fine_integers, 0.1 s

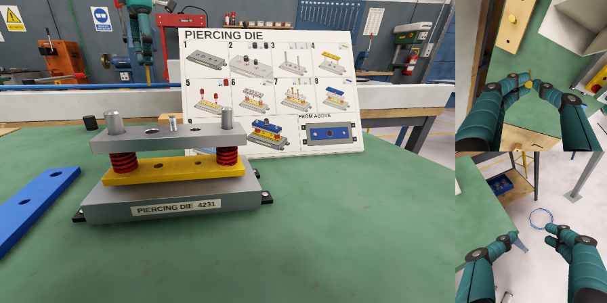R 571 -247 974, 67 27 -69, 37 -93 -1, 44, tips 0 -31 146, 12 30 147, -12 30 147. L 389 575 1054, -5 2 -100, -24 -97 -1, 2, tips 0 10 145, 12 -9 146, -12 -9 146. Base. Head 46 26. Camera 171 66 1052, 63 65 -44, 72 -70 0
57093,-24691,97439,-27042,-5165,-11564,4403,0,-3093,14556,1151,3039,14685,-1152,3002,14666,38876,57492,105409,-31059,3833,736,155,0,986,14475,1152,-901,14608,-1151,-857,14636,0,0,0,7999,4507

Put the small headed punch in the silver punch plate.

57119,-24690,97441,-27050,-5165,-11555,4443,0,-3100,14552,1152,3130,14679,-1152,3009,14663,36735,52155,107911,-31167,3161,1124,0,0,199,14168,1152,-281,14311,-1151,-188,14382,-18,9,2,7980,4507
